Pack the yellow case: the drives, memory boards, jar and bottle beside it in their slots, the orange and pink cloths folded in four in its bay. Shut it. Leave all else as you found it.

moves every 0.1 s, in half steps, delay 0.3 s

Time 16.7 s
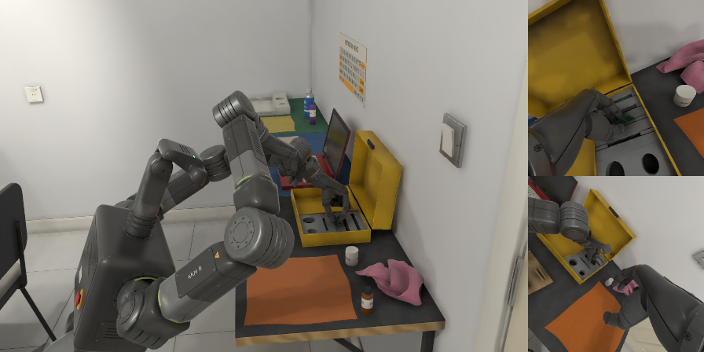C523 R502612498500600500594500534052t515513624i524580626m506580625r490540566l479539560e488602421 L542662537500597476401497486003t515462625i523443625m507444626r490460566l479461560e452634587

Lt500494498i500501499m500504498
Lt501488497i499502499m500508498r500499498l500499498
Lt502483495i499504498m500509497r500500497l501500497
L498496499502500501500t502483494i499506497m499509496r500500497l501500497
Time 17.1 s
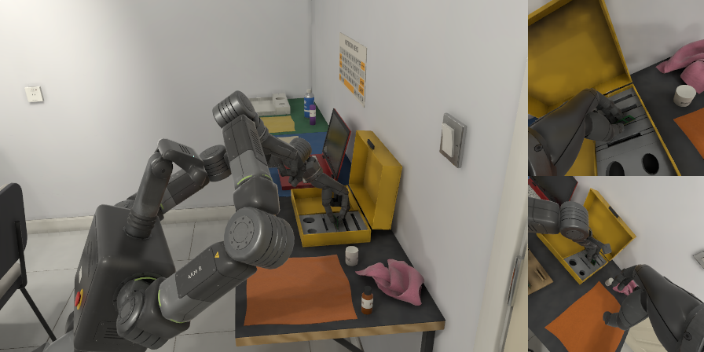C523 R502612498500600500594500534052t515513624i524580626m506580625r490540566l479539560e488602421 L542662537500597476401497486001t515462625i524447626m506444625r490460566l479461560e452634587

L498494499506500500500r500500497l501500497e504486489
L498492499511498500500r500500497
L498488499515496500500r500500497l500500498
L498488499517496500500r500500497l500500498
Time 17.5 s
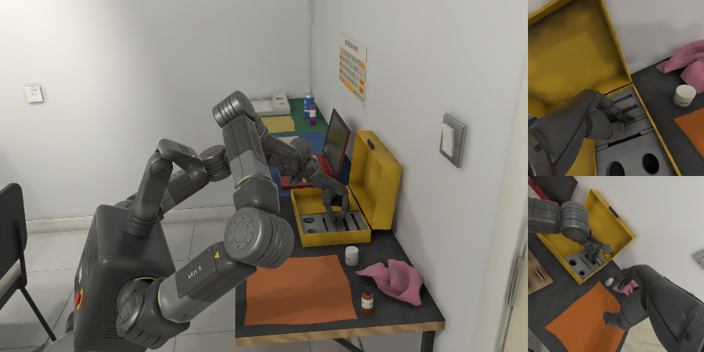C523 R502612498500600500594500534052t515513624i524580626m506580625r490540566l479539560e488602421 L542662537500597476401497486000t515459625i524446625m507445626r490460563l479461557e452634587

L497488501515496500500
L497492501511498500500m499510495r500499497l500499498
L496496499504498500500
L498498499
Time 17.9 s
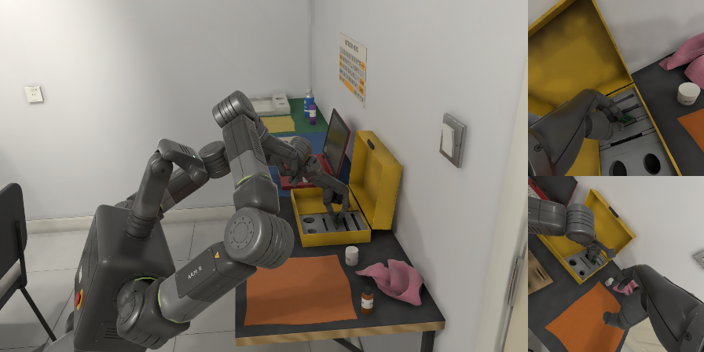C523 R502612498500600500594500534052t515513624i524580626m506580625r490540566l479539560e488602421 L542660538500599486401498484000t515459625i524446625m506445626r491460560l479461554e453630584

Lr499499499l500499499
L497496501
hold
Li498507497r500499499l500499499
